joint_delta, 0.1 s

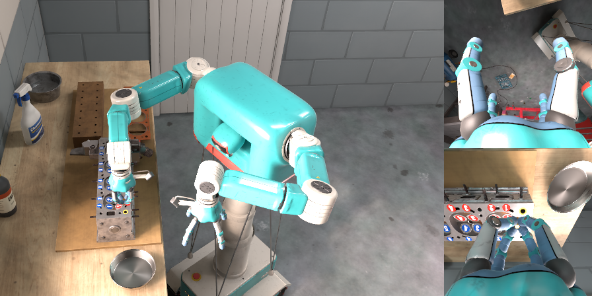R joints 86 22 -61 65 83 -99 47, 529 -48 191, 0 0 -100, 98 20 0, 4, tips 0 -10 122, 8 0 123, 0 8 123, -10 0 123. L joints 98 68 -74 97 -71 98 -39, 460 278 311, 0 0 -100, 0 -100 0, 126, tips 0 73 123, 73 0 123, 0 -73 123, -73 0 123. Torso joints 497. Base. Camera 1070 910 1441, -52 -52 -68, -75 66 8

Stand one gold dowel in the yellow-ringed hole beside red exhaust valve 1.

R501477495468490514490496t500512493i480500487m500481487r520500488 B500500500
